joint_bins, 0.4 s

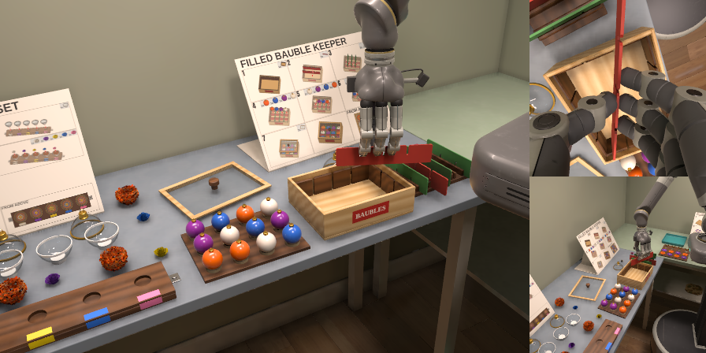R joints 9 24 11 128 -11 38 -149, 454 20 945, -8 7 -99, -77 63 10, 0, tips 0 -12 175, 30 9 178, 0 9 178, -30 9 178. Torso joints 822. Base. Camera -213 811 1455, 70 -51 -49, -62 -78 -7

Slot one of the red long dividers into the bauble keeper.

113 134 142 121 111 134 113 0 128 128 128 128 128 128 128 128 128 128 128 128 128 128 128 128
